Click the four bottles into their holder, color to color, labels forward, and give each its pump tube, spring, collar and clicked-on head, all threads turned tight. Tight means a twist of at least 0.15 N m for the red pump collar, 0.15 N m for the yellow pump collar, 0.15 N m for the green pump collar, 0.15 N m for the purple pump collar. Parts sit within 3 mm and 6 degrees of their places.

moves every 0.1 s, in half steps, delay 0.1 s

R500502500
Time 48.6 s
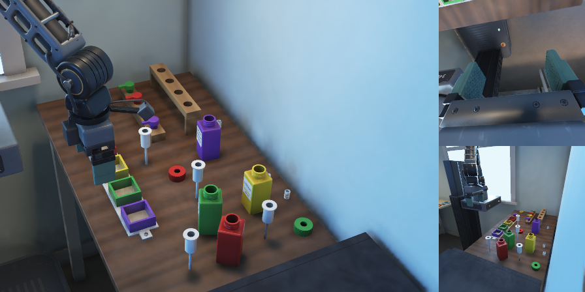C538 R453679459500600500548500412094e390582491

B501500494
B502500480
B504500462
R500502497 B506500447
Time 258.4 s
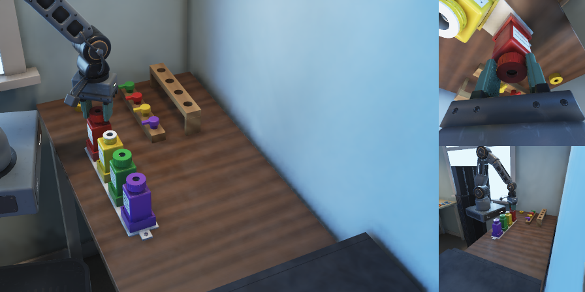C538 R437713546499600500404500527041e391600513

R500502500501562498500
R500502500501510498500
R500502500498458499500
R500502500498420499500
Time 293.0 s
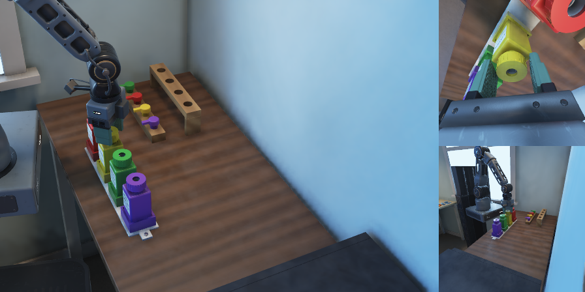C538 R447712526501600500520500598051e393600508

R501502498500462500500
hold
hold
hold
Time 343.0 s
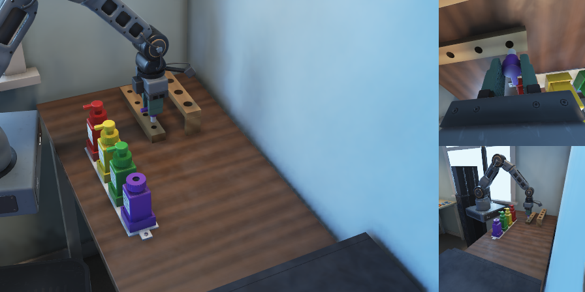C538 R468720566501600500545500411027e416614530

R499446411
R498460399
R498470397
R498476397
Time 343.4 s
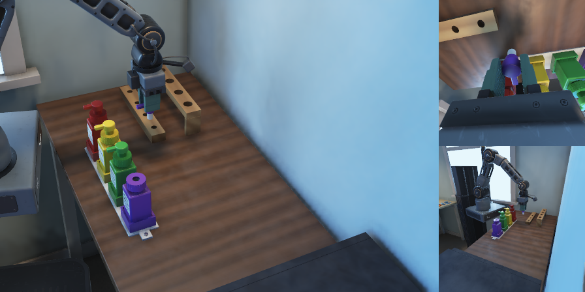C538 R468706547501600501545500411027e407605518

R497478394
R497478391
R499480392
R500480391
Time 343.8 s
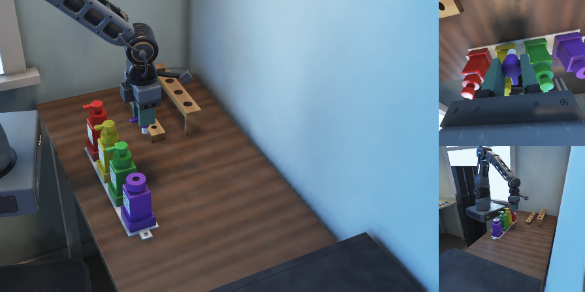C538 R468701524501600501545501411027e400602508

R499480392
R500480393
R499484395
R499498413
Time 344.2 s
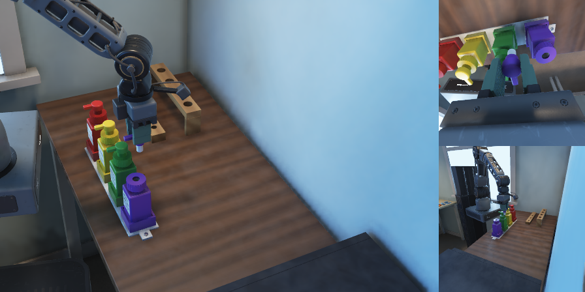C538 R468695501500600501545501411027e396600502

R500514438
R502524463
R500526484
R499518494
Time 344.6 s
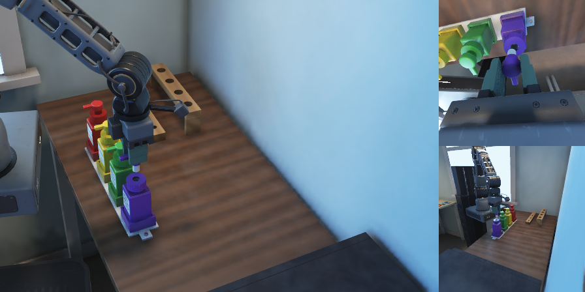C538 R468697486500600501545501411027e397601499

hold
hold
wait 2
R498502499500502500500
R498504499
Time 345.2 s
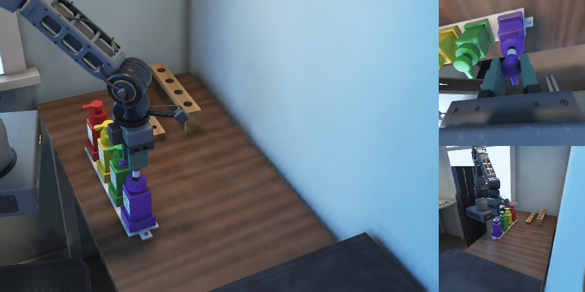C538 R468699486501600500545500411027e399601499

R498508499
R500512500
R500512500
R500512500
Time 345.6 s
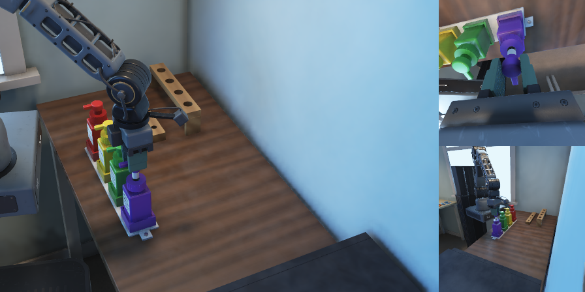C538 R467700485501600500544500410027e399601499

R501512498
R501510498
hold
hold
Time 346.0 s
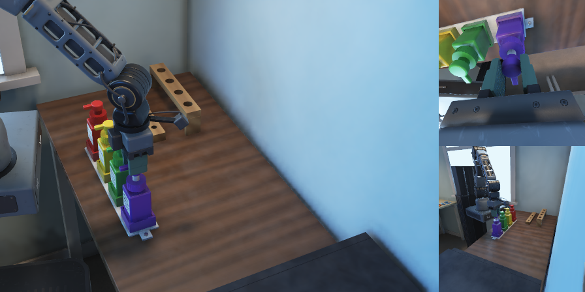C538 R468702485500600500544500410027e400602498

hold
R500508500
R500512500
R500516500
R500522500
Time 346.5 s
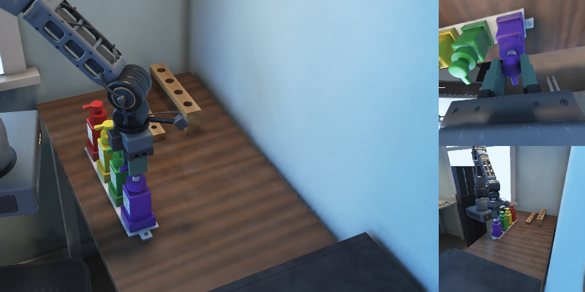C538 R467702485501600500544500410027e401602498

R500528500
R501530498
R500518500
R500520500
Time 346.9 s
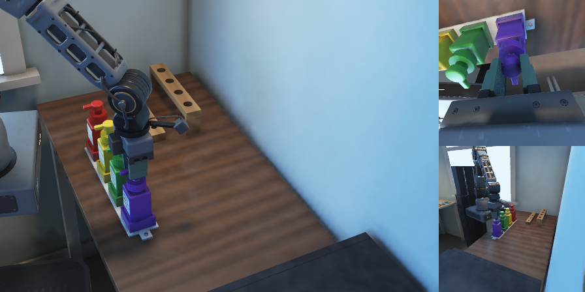C538 R467705485501600501544500410027e402602498

hold
R500512500
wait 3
R500510500
R500506500
R500504500
R500500500
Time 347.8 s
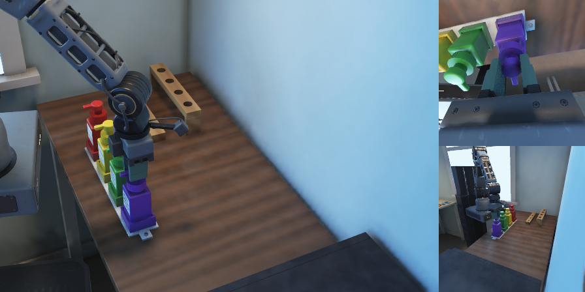C538 R467706485500600500544500410027e403603498

hold
hold
R500500500500500500517
hold
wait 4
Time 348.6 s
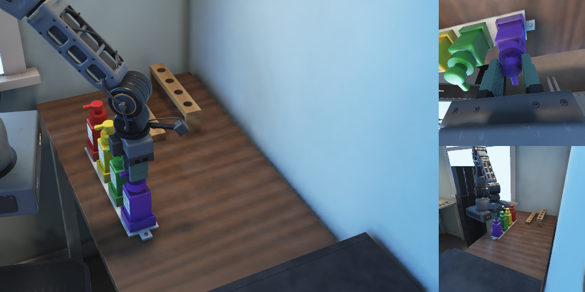C538 R467706485501600500544500410036e403603498

hold
hold
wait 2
R499486502
R494466501500500500516
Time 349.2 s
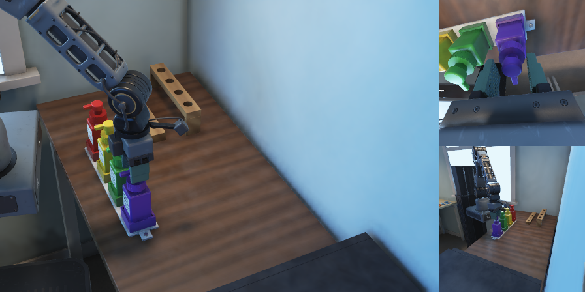C538 R467706485500600500544500410044e403603498

R477448502
R459436505
R438434509
R430442509
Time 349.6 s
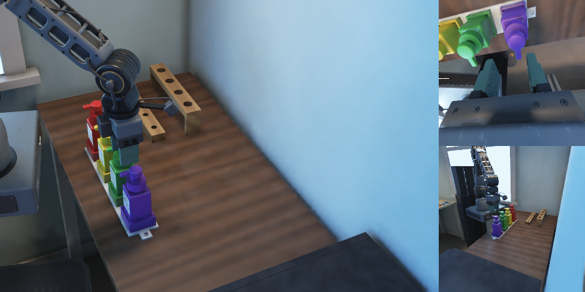C538 R461693486501600500544500410045e392600500

R442456507
R459472505
R480488502
hold
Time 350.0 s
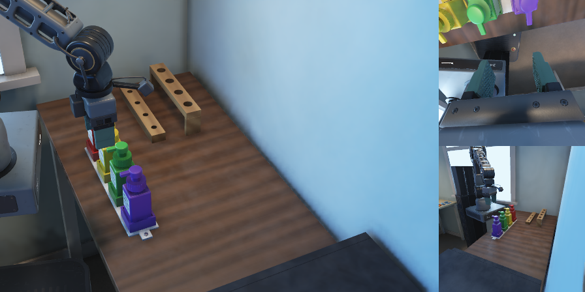C538 R450683488501600500544500410060e374598504

R500502500
hold
hold
hold
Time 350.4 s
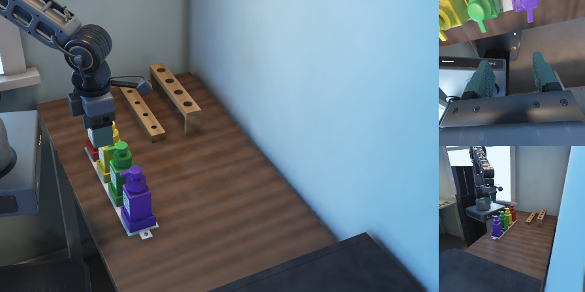C538 R449683488501600500544500410060e374598504

hold
hold
hold
hold
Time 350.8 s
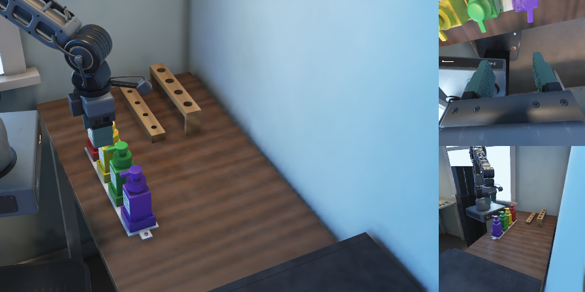C538 R449683488500600500544500410060e374598504

done
